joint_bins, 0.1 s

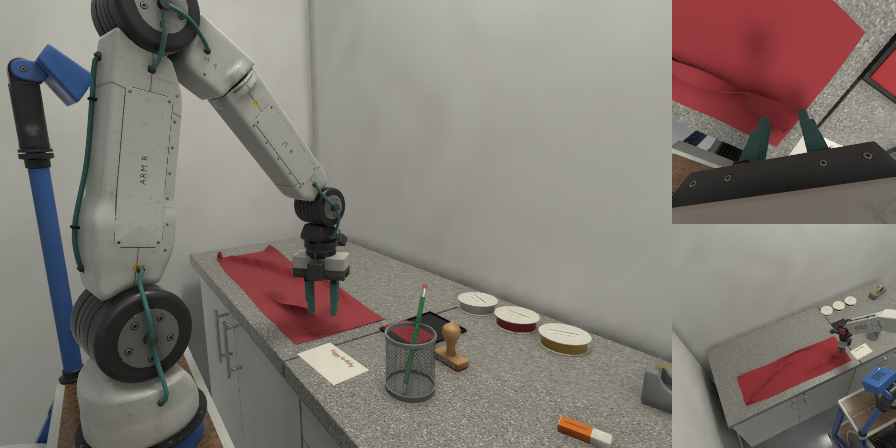R joints -16 4 136 1 40 -29, 599 74 50, 0 1 -100, 69 -72 -1, 40. Camera 222 -655 402, 49 85 -20, 86 -50 -3

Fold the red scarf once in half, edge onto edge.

129 132 130 129 122 131 92
